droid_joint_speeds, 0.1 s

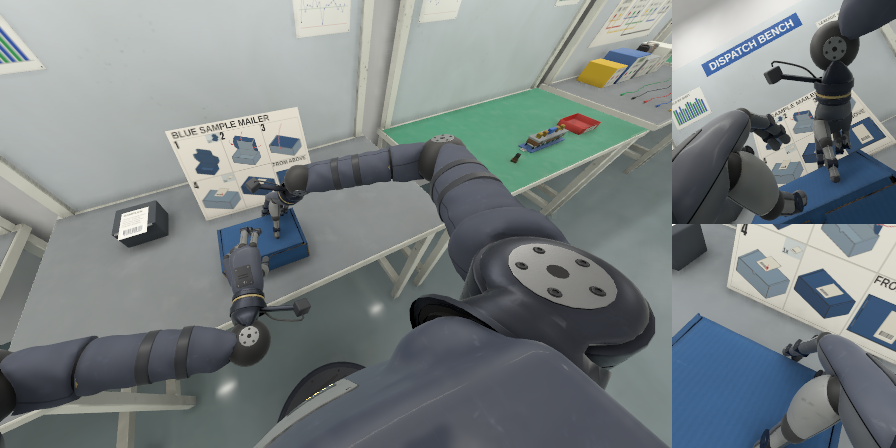R joints 75 43 -94 96 57 -47 80, 585 -119 882, -12 41 -91, 98 -9 -17, 96, tips 14 -13 123, 24 105 125, 7 106 125, -10 40 66, -21 39 60. L joints 68 19 -118 120 -36 -92 115, 466 -56 954, 72 -35 -60, -61 10 -79, 58, tips 15 -12 125, 24 -84 126, 6 -84 125, -10 -40 66, -21 -39 60. Torso joints 715. Base. Camera 113 -42 1421, 52 -35 -78, -56 -83 0

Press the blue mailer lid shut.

[-0.07, 0.03, 0.01, 0.13, -0.38, -0.01, 0.21, 0.00, 0.000, 0.000, 0.000, 0.000, 0.000, 0.000, 0.000, 0.000, 0.000, 0.000, 0.000, 0.000, 0.000, 0.000, 0.000, 0.06, 0.05, 0.22, 0.46, 0.31, -0.21, -0.31, 0.38, 0.000, 0.000, 0.000, 0.000, 0.000, 0.000, 0.000, 0.000, 0.000, 0.000, 0.000, 0.000, 0.000, 0.000, 0.000, 0.000, 0.000, 0.000, 0.00]
